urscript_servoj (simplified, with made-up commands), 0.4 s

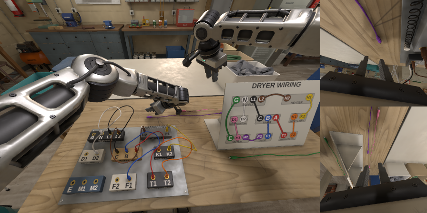R joints 108 28 -105 80 82 -100 -65, 545 -227 1055, 17 -43 -89, 92 40 -2, 26. L joints 91 -11 -125 63 73 -94 -42, 522 54 887, 37 65 -67, -87 50 0, 31. Torso joints 419. Base. Head 0 45. Camera 121 0 1295, 71 0 -71, 0 -100 0
right: servoj([1.8803, 0.4874, -1.8286, 1.4033, 1.4312, -1.7423, -1.1417])
right: rq_move(194)
left: servoj([1.5860, -0.1944, -2.1763, 1.1061, 1.2755, -1.6445, -0.7316])
left: rq_move(182)
set_torso([0.419])
set_base([0.000, 0.000, 0.0000])
set_head([0.0016, 0.7848])

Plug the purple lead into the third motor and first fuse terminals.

right: servoj([1.8769, 0.4886, -1.8261, 1.4041, 1.4280, -1.7432, -1.1407])
left: servoj([1.4061, -0.2095, -2.1476, 0.9728, 1.1237, -1.6241, -0.7478])
set_base([0.000, 0.000, 0.0001])
